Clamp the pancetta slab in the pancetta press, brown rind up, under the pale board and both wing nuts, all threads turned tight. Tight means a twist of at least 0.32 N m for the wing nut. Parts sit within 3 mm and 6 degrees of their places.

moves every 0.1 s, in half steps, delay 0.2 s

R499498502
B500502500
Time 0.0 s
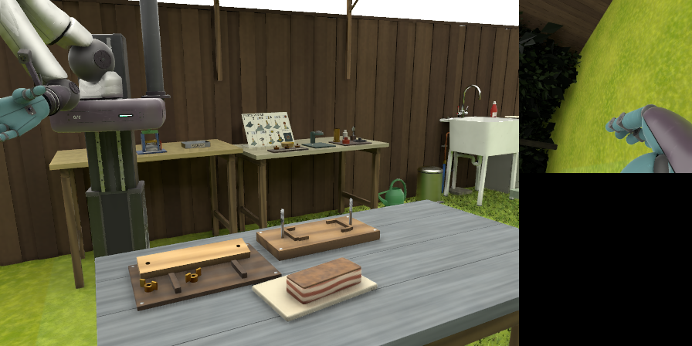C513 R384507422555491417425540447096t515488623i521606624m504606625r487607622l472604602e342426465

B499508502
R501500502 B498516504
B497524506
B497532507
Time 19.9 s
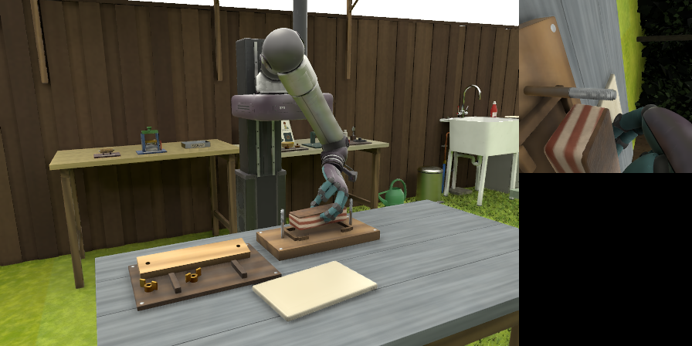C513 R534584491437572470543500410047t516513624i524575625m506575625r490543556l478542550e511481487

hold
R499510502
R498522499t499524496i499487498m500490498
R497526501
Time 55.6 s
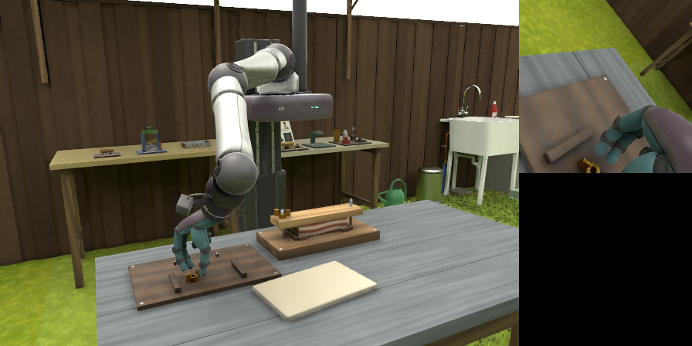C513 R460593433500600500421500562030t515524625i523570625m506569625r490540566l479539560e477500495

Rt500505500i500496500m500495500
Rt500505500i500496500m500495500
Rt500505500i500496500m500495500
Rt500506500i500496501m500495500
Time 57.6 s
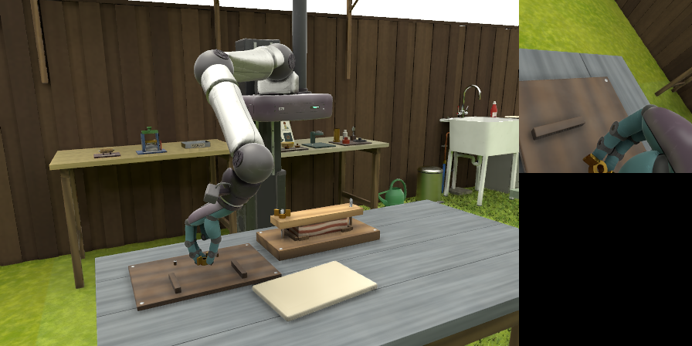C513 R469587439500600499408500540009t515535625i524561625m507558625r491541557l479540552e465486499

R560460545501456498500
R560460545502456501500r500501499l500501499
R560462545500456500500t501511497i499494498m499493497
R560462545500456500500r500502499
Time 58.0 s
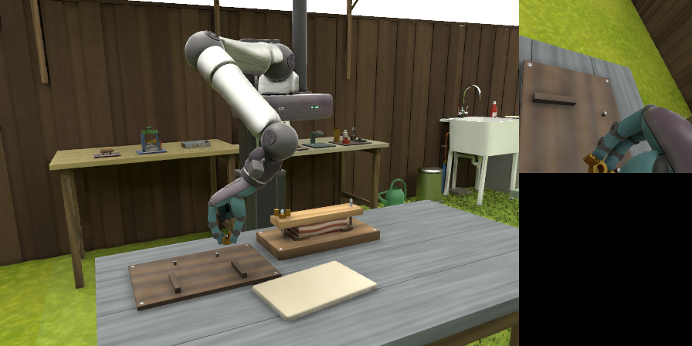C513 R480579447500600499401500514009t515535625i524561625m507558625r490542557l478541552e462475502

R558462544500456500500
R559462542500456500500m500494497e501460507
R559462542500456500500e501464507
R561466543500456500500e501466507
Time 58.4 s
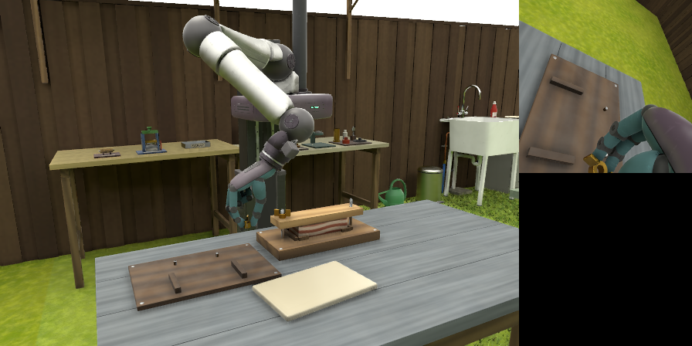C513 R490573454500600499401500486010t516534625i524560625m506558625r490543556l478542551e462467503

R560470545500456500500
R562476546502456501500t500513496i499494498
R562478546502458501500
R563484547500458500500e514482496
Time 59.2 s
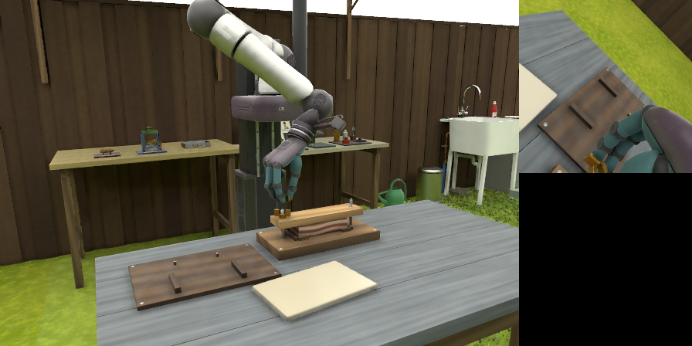C513 R512564470499600500422499437009t516535625i524560625m506558625r490543556l478542551e466458503

R565498548500456500500t499514496e529500484
R567500549500456500500e530504482
R566500550501456498500i498492498e529506484
R569500549500456500500t500515495e534504480
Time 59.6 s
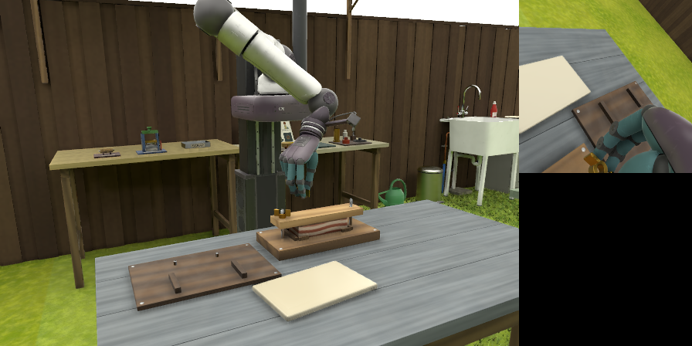C513 R523564476500600500439500421009t516535625i524561626m506558625r490543556l478542551e470457501

R570498550500456500500m500492496e541506479
R572500551500456500500i499492497e547510478
R573504554500456500500e548512476
R569508552501456498500e550514480
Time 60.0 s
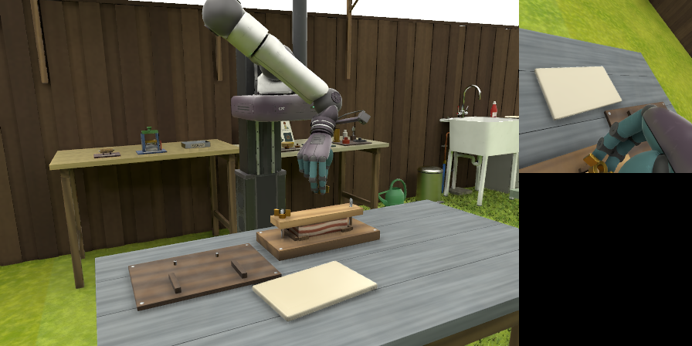C513 R537564486500600500466500406009t516535625i524560626m506558625r490543556l478542551e478458496

R563510547501456498500e544514483
R556512543500458500500e541514484
R550516537500458500500
R543518533500464500500
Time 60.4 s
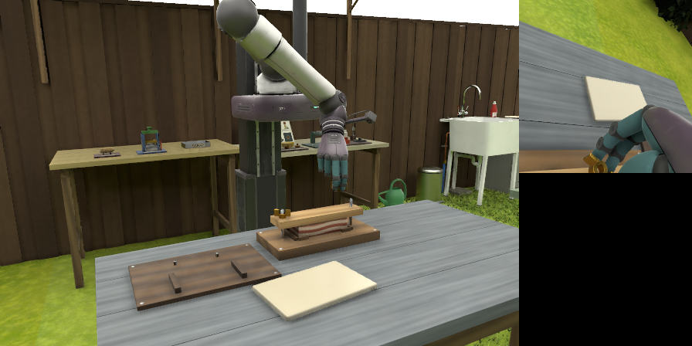C513 R549566495500600500493500400009t515535625i524560625m506558625r490543556l478542551e486461493

R534516526500470500500
R523510520501480498500
hold
hold
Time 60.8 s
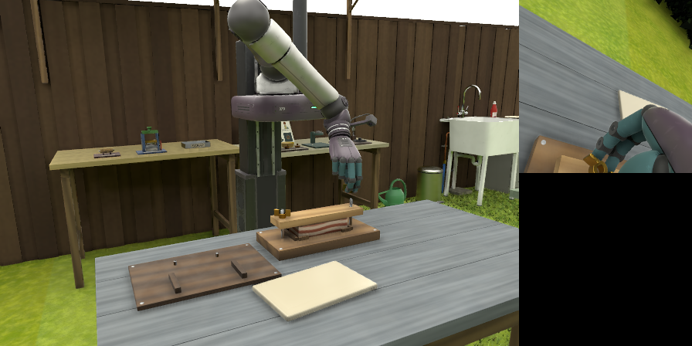C513 R556569500499600500512500401009t515535625i524560625m506558625r490543556l478542551e491462491

hold
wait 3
R498500499
hold
hold
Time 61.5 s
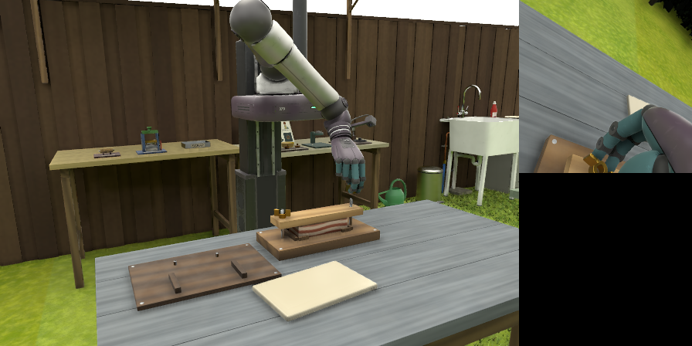C513 R558569501500600500517500401009t515535625i524560625m506558625r490543556l478542551e492463491

hold
R497500501
R496504503
R494508503499500497500
R493510505500500496500
R492510507
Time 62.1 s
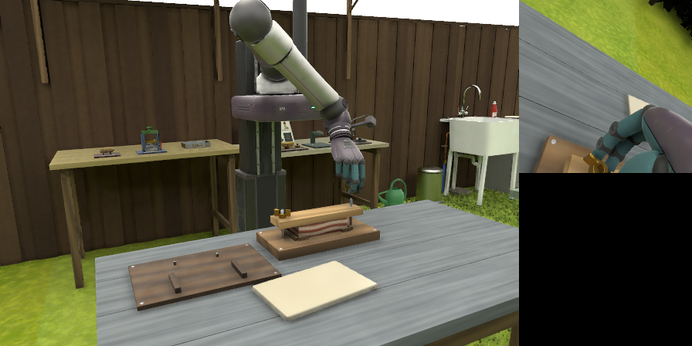C513 R557570500500600500517500401009t515535625i524560625m506558625r490543556l478542551e491463491

R494510506502500497500
R498512503
R499512502e492516498
R499514502
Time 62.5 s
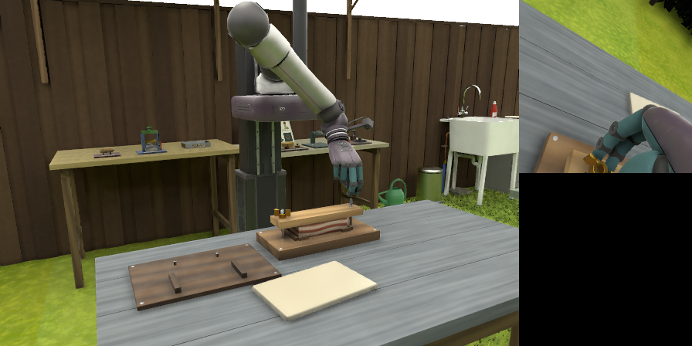C513 R556572501502600501517500401009t515535625i524560625m506558625r490543556l478542551e490465491

R499514502
R499512502
R499512502
R499512502
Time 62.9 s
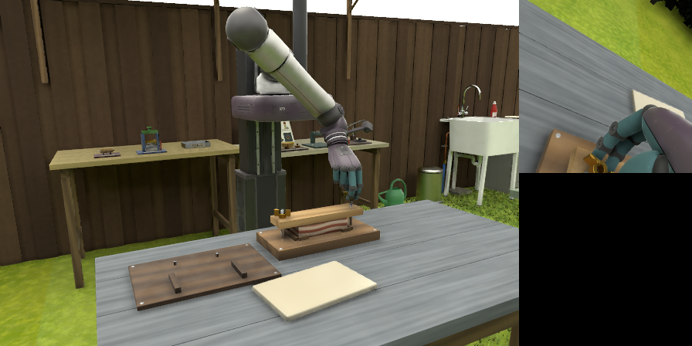C513 R556574501503600501517501401009t515535625i525560625m506558625r490543556l478542551e489468490

R499514502
R499514502
R499512502
R499510502
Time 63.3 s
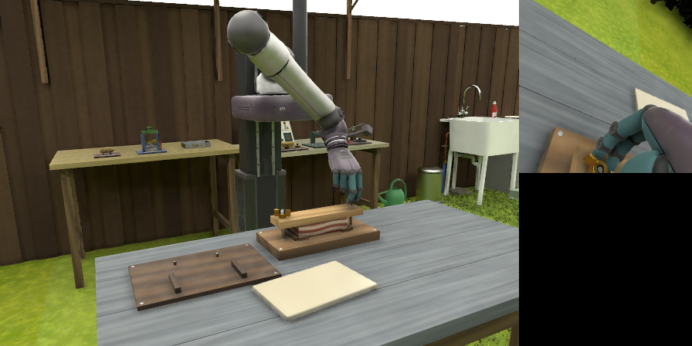C513 R556577501503600501517501401009t515535625i525560625m506558625r490543556l478542551e490470490

R499498502
hold
hold
hold
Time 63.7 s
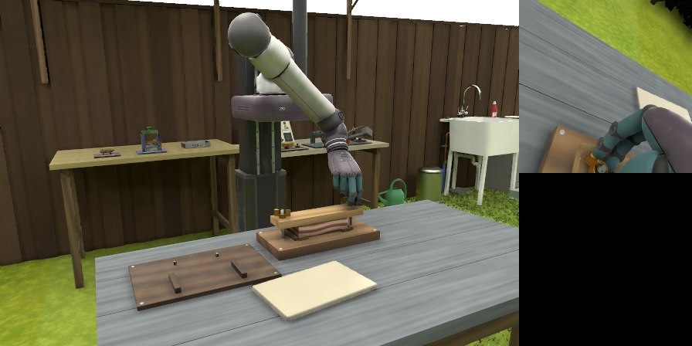C513 R556578501503600501517501401009t515535625i524560625m506557625r490543556l478542551e491471490

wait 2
R500498500498498503500t500514496m500493497
R504498500497498505500t500506498i499497499m500497499
R510498499t500499500i500501500m500501500
R517498498498500503500t500498500i500503500m500503500
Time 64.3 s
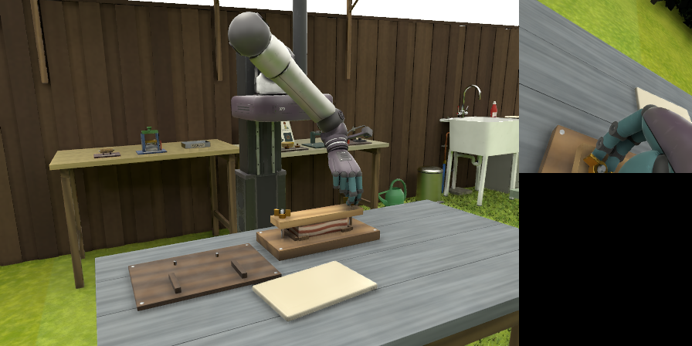C513 R556578501502600501517501401009t515535625i524560625m506557625r490543556l478542551e491471490

R526498494t500497500i500505500m500505500
R533500486t501489499i500513500m500513500r500499502l500499501
R531500469500504500500t501488498i500510500m500513500r500498506l501498505
R522500453501508498500t500492499m500509500r500498504l501497505e500496500
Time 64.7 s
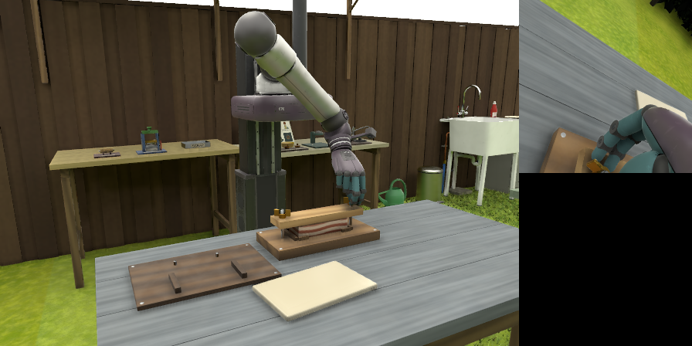C513 R559577501500600500518500402016t514530625i524562625m506561625r490543556l478542551e495471489

R503498445t500498500m500503500r500497504l501498505e484490505
R482498446r500498504l500500503e466486508
R461498463500502500500t501505500l500500503
R446500482t500507499i499500500
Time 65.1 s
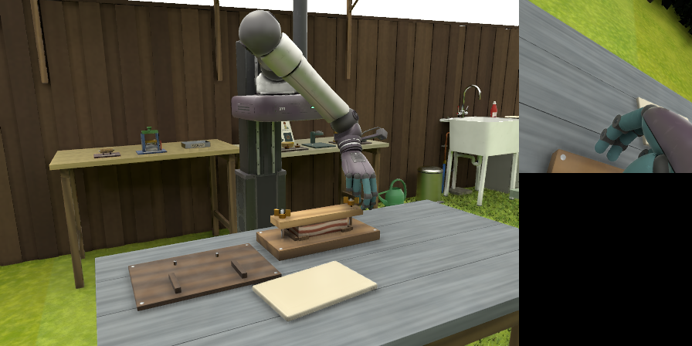C513 R563578492500600501514501401042t514516625i524572625m506573625r490540561l479539557e495469489

R444500510t499507499r500500502
R449500534l500500501
R471500552t496502500r500501501e485516503
R495500559t496499500r500501501
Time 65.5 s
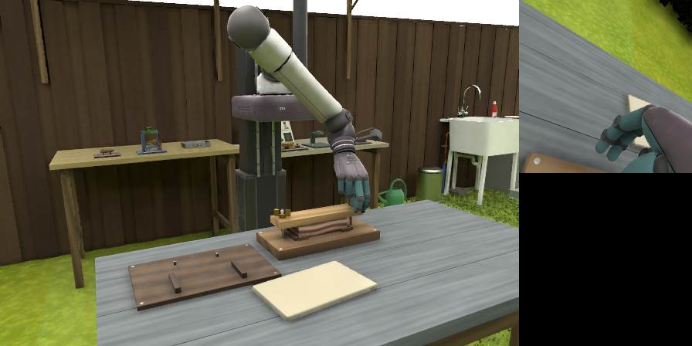C513 R555578490500600500513500401033t518524624i523572625m506573625r490539565l478539559e488466491

R523502554t497496501
R543500538t499495501
R554500514t500494501
R556500490t502495501e544514490
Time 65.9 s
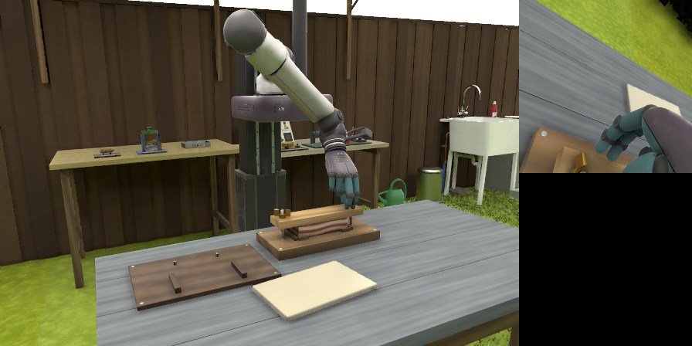C513 R554578499500600501513501401032t513526624i523572625m506573625r490540566l478539560e491471489

R542500466t504495501e523504496
R523500451e502494501
R494498444t505501500e478480506
R473498450t504504499e465480510
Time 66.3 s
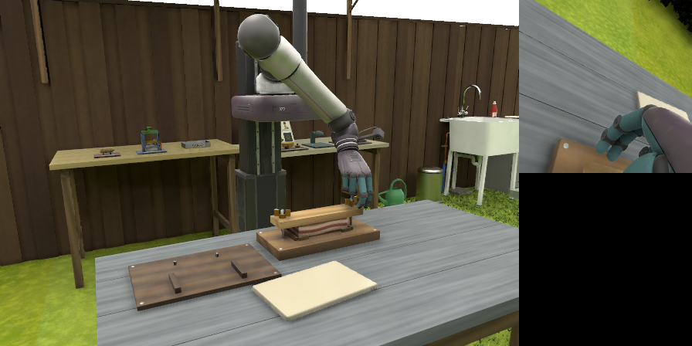C513 R563578496500600501514501401040t512517625i523572625m506573625r490540566l478539560e496472488

R453498469t503506499e454482513
R442498493t501507499
R444500522t498506499
R454500541t496504499
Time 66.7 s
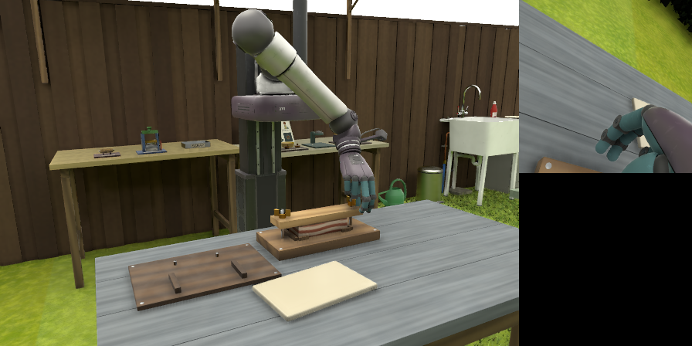C513 R559578489500600501514501401040t519518625i523572625m506573625r490540566l478539560e489468490

R479502555t495501500
R505502560t495498501e517528491
R533500548t496496501e537534486
R549500532t498495501e549534486
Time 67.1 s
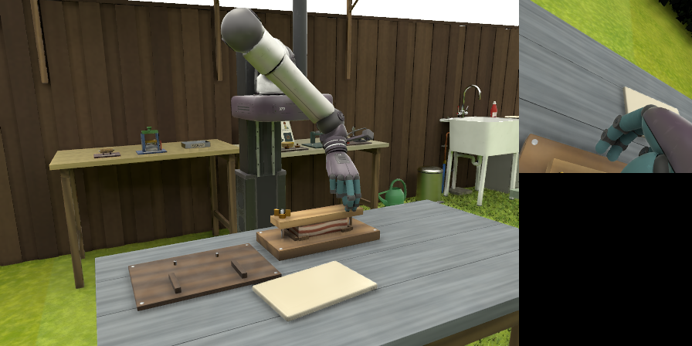C513 R552578495500600500513500401031t516526623i523572625m506573625r490540566l478539560e487470491

R555500503t500495501
R552500481t502495501
R534500459t504497500
R514498446t506500500
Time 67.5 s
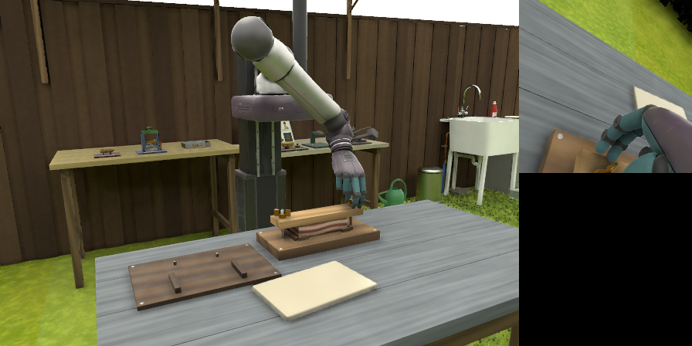C513 R560578499500600501514501401036t510521624i523572625m506573625r490540566l478539560e495473488

R486498447t506502500e473482508
R462498456t505505500e452484512
R447500480t502506499
R442498502t500507499
